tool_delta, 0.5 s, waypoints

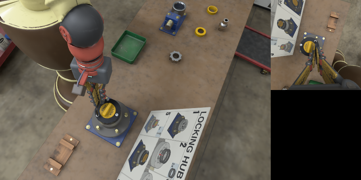R -111 547 210, -3 98 -17, -98 0 18, 4. Camera 726, 1 91 40, 100 -1 0

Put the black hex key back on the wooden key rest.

R511500493500477500496
